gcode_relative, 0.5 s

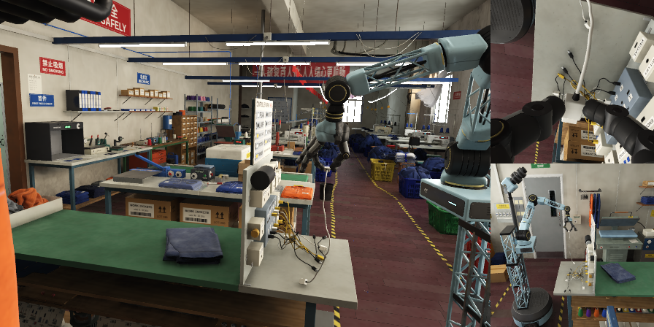R 629 142 508, -1 -31 -95, 100 -3 0, 17, tips 0 -20 176, 30 93 176, 0 21 177, -30 104 173. Base. Camera 876 1412 702, 4 -99 -15, -100 -5 3

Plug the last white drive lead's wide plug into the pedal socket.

G91 G1 X-11.7 Y-42.5 Z44.4 A-1.2 B-0.1 C1.3 S1.9
M100 (middle) 0.0 -0.1 -0.1
